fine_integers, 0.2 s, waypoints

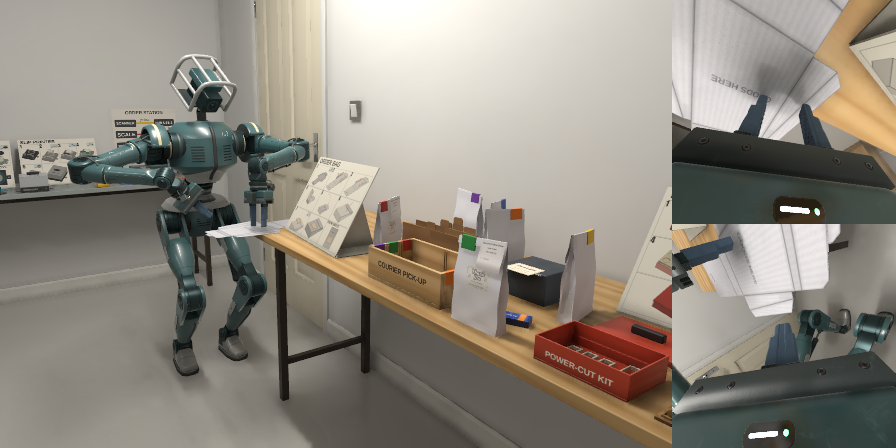R 371 -127 57, 2 71 -70, -2 -70 -71, 0. L 522 5 31, 11 -10 -99, 96 27 9, 46. Base. Camera 2134 -793 435, -79 56 -22, 58 81 0
37082,-12731,5665,-23472,359,-91,0,52222,452,3086,18160,23775,-98,4573,0,0,0

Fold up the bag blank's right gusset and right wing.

37280,-12991,4568,-23506,24,35,0,51734,698,3175,21235,20362,-57,3764,11,-24,0
